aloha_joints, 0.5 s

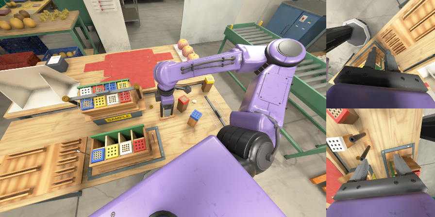R joints 131 62 56 134 -45 -95 23, 367 -201 210, 0 1 -100, -94 34 1, 72. L joints 129 99 84 131 3 -164 41, 310 383 323, 0 0 -100, 94 35 0, 26. Torso joints 769. Base. Head -31 57. Camera 111 -36 664, 47 -28 -83, -51 -86 0
[2.253, 1.722, 1.467, 2.283, 0.045, -2.855, 0.722, 0.28, 2.287, 1.079, 0.978, 2.330, -0.788, -1.664, 0.403, 0.76, 0.769, 0.000, 0.000, 0.000, -0.536, 0.987]

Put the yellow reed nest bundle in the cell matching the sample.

[2.253, 1.721, 1.467, 2.282, 0.045, -2.855, 0.722, 0.28, 2.358, 1.459, 0.886, 2.158, -0.801, -1.965, 0.121, 0.76, 0.769, 0.000, 0.000, 0.000, -0.535, 0.987]
